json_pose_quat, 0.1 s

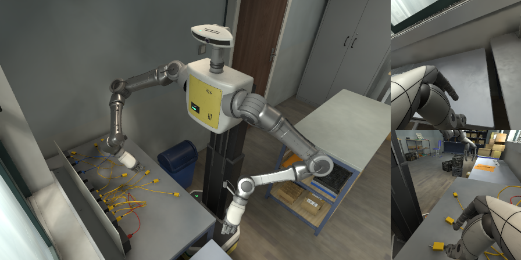R 379 -231 89, -49 -5 -87, -2 100 -4, 18, tips 15 27 134, 17 75 136, 7 47 80, -11 43 71. L 301 369 117, 9 -15 -98, -86 -50 0, 18, tips 15 -27 135, 16 -75 136, 7 -47 80, -11 -43 72. Base. Camera 845 702 1146, -55 -57 -61, -74 67 4
{"right": {"position": [0.379, -0.231, 0.089], "rotation": [0.256, 0.004, -0.966, 0.024], "gripper": 0.018, "thumb": [0.015, 0.027, 0.134], "index": [0.017, 0.075, 0.136], "middle": [0.007, 0.047, 0.080], "ring": [-0.011, 0.043, 0.071]}, "left": {"position": [0.301, 0.369, 0.117], "rotation": [0.044, 0.864, -0.496, 0.075], "gripper": 0.018, "thumb": [0.015, -0.027, 0.135], "index": [0.016, -0.075, 0.136], "middle": [0.007, -0.047, 0.080], "ring": [-0.011, -0.043, 0.072]}, "base": [0.000, 0.000, 0.000]}

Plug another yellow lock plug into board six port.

{"right": {"position": [0.367, -0.228, 0.085], "rotation": [0.258, 0.090, -0.961, 0.033], "index": [0.016, 0.075, 0.136]}, "left": {"index": [0.016, -0.074, 0.136], "middle": [0.006, -0.047, 0.081]}}
